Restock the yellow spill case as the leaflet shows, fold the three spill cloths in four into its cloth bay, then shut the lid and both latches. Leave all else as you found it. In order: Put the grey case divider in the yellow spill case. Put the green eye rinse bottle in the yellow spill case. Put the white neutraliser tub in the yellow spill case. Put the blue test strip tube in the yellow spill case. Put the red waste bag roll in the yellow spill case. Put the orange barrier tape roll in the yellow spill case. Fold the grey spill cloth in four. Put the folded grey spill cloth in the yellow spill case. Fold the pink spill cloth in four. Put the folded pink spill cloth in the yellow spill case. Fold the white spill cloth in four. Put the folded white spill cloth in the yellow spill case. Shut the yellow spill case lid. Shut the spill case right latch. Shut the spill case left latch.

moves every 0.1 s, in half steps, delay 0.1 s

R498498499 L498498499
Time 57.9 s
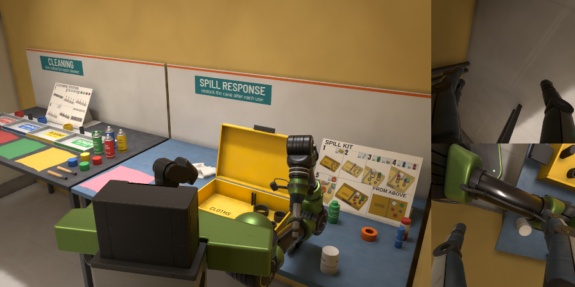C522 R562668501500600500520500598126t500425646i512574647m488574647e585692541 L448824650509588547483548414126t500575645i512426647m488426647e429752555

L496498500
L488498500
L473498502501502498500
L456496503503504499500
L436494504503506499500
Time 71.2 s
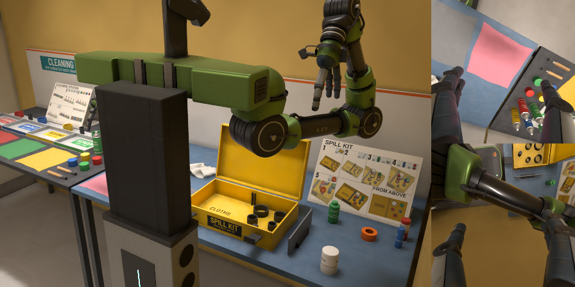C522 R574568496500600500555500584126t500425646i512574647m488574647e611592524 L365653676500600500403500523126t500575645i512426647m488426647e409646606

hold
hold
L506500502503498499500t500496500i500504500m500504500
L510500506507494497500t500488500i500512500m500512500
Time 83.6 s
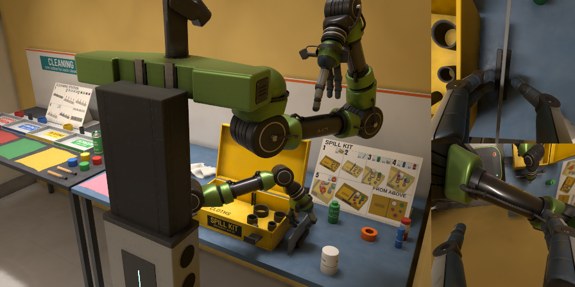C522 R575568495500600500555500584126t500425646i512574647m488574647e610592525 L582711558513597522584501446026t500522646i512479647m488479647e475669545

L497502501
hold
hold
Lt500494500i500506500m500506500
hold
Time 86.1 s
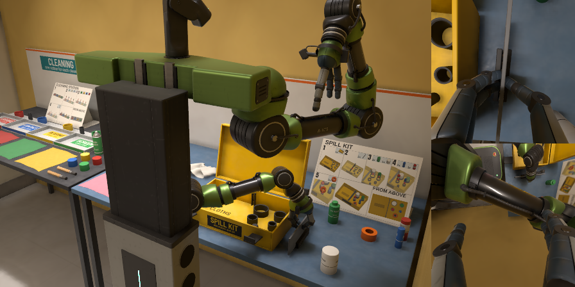C522 R574568496500600500555500584126t500425646i512574647m488574647e610592525 L582712558513597522584501446000t500508644i512491647m488491646e475669545

L498476499
L498466499
L498454499
L498444499
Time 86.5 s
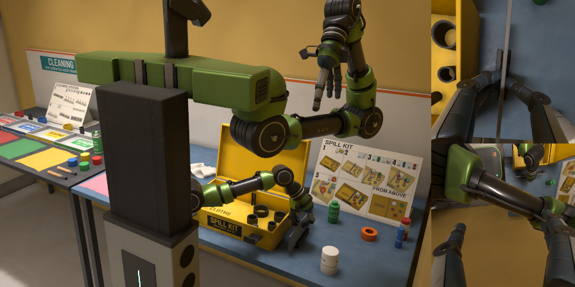C522 R575568495500600500555500584126t500425646i512574647m488574647e610592525 L582708558513597522584501446000t500508644i512491647m488491646e476669545

L498434499
L496426500
L496418500
L493414503
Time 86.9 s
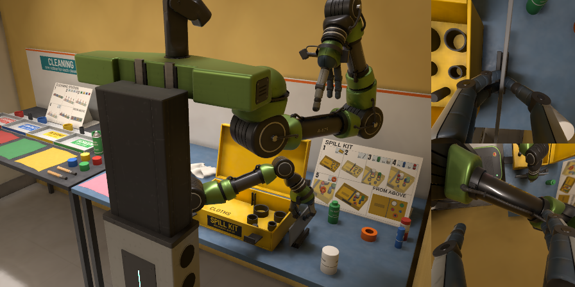C522 R575568495500600500555500584126t500425646i512574647m488574647e610592525 L583698558514597522584500446000t500508644i512491647m488491646e478668546

L485420509
L469432519
L448450531
L427466544
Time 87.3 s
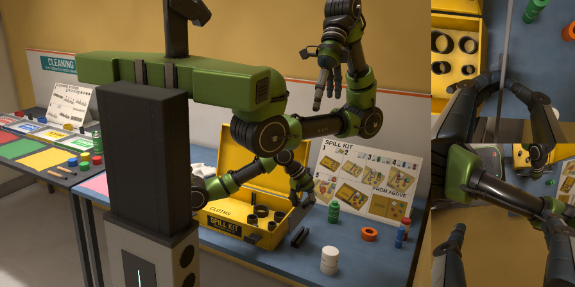C522 R575568495500600500555500584126t500425646i512574647m488574647e610592525 L580687560514597522584500445000t500508644i512491647m488491646e479668547

L411482555
L402490561
L397496565
L396498567t500474484m500524487
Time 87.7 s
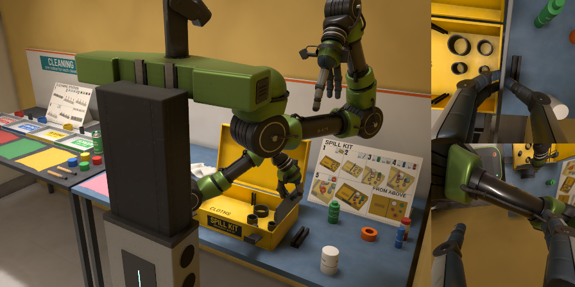C522 R574568496500600500555500584126t500425646i512574647m488574647e610592525 L567684568514597522584500445000t500508644i512491647m488491646e469672549

L395498566
L395498566
L395498566
L395498566
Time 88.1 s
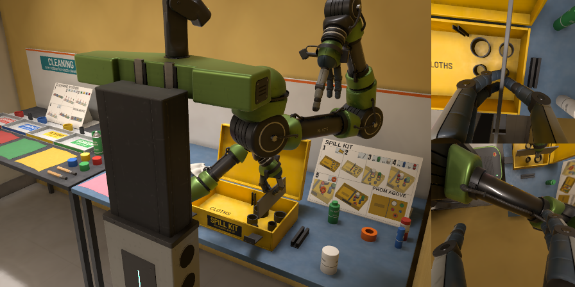C522 R575568495500600500555500584126t500425646i512574647m488574647e611592524 L552683579514597522584500445000t500508644i512491647m488491646e458675550

L396500564
L398500564
L406504559
L419508550
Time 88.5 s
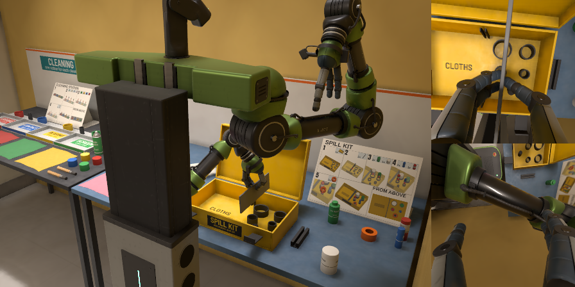C522 R574568496500600500555500584126t500425646i512574647m488574647e611592524 L536684589514597522584500445000t500508644i512491647m488491646e450677549

L439514537
L459520524
L478518512
L488516504
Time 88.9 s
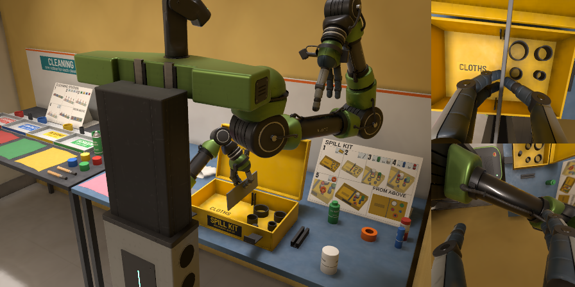C522 R574568496500600500555500584126t500425646i512574647m488574647e611592524 L527686595514597522584500445000t500508644i512491647m488491646e445677548

hold
Lt500474485i500525486
hold
hold
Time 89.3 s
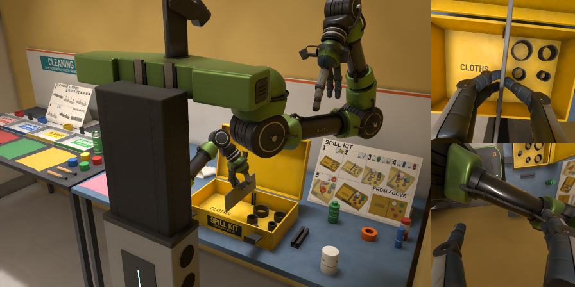C522 R575568495500600500555500584126t500425646i512574647m488574647e611592524 L526688595514597522584501446000t500508644i512491647m488491646e444678547

hold
hold
L497500501
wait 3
L498502499502500501500
L498504499502498504500
L499508497506498506500
L499512497506496509500
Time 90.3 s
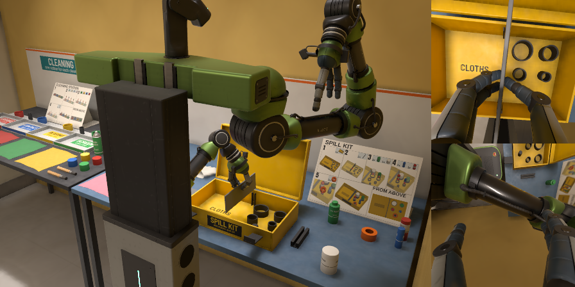C522 R574568496500600500555500584126t500425646i512574647m488574647e611592524 L526689595513597523584502446000t500508644i512491647m488491646e444678547

L498518499
L498520499504498505500
L497518498
L497516498
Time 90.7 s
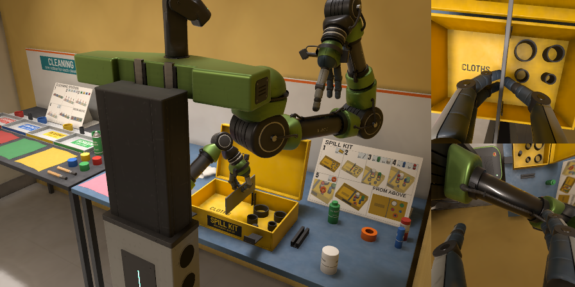C522 R575568495500600500555500584126t500425646i512574647m488574647e611592524 L526691595509596525585506447000t500508644i512491647m488491646e444678547

hold
hold
hold
hold
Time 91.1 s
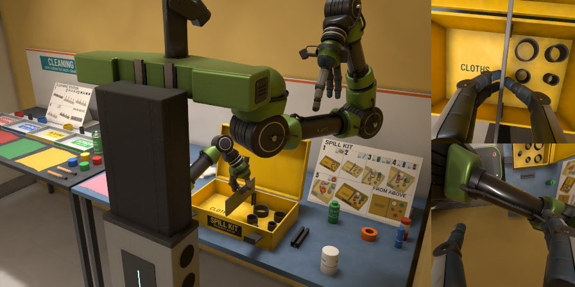C522 R574568495500600500555500584126t500425646i512574647m488574647e611592524 L526693595508596526585507447000t500508644i512491647m488491646e443678546

L497502501
L497504501
L497508501
L496512500
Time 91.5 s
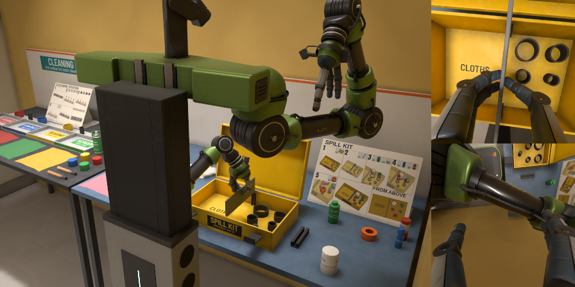C522 R575568495500600500555500584126t500425646i512574647m488574647e611592524 L526694595508596526585507447000t500508644i512491647m488491646e443678546

L497516498t500475486
L497518498
L498522499
L497526501
